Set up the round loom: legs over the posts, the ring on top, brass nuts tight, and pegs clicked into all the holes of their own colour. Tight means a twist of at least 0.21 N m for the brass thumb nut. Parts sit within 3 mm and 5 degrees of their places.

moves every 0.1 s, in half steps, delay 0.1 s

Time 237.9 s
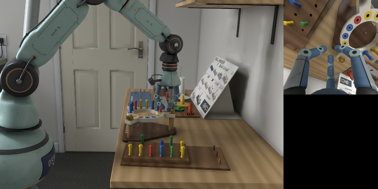C515 R530585533500600502487498599024t500480647i517510646m483509646e460476509

R525520404
R526520401
R524520405
R524524410
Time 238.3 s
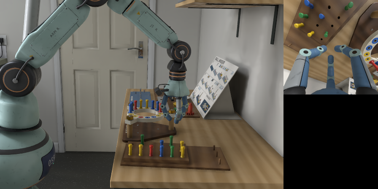C515 R535590512500600501487499599025t500479647i517510646m482510646e464479501

R522530421
R513536451
R504538481
R501522497
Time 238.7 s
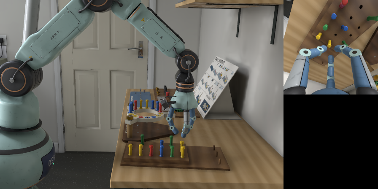C515 R539596495500600501487499599025t500479647i517510646m482510646e469483494

hold
R500500500
hold
hold
hold
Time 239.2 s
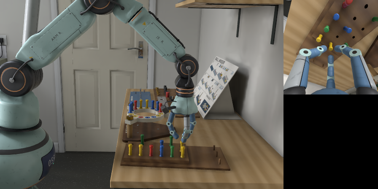C515 R539599495500600501487499599025t500479647i517510646m482510646e470484494

hold
R500510500t500506499i496498500m504498500
R500518500
R500522500t500506500i496498500
R500520500t500504500i496498500m504498500
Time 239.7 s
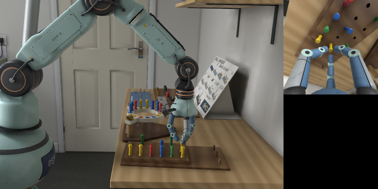C515 R540601495500600501487499599017t500484646i515508647m485509646e471485494

R500512500499500498500t500504500i496498500m504498500
Rt500505500i496497500m504498500
Ri495497500m504497500
R500496500t500502499i496498498m503498498
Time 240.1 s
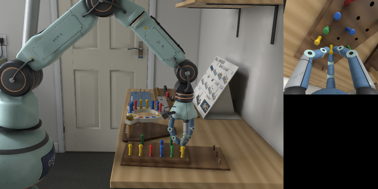C515 R540604495501600500487500599010t500488647i512507647m488507647e472486494

R500476500t500506496i490494494m510494494
R496452505t500511493i484491489m516491490
R479432523t500512493m516491490
R460428545
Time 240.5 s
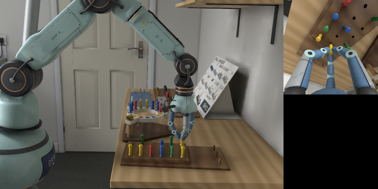C515 R539596496501600500487500599007t500489646i510506646m489506646e469483494

R444448564
R431470577
R427480582
R425480583
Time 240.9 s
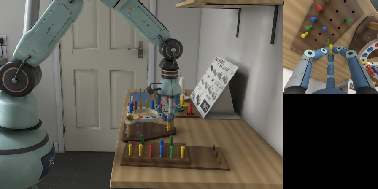C515 R526586511501600500487500599007t500489646i510506646m489506646e457473499

R425480583
R427482582
R425482583
R425482583
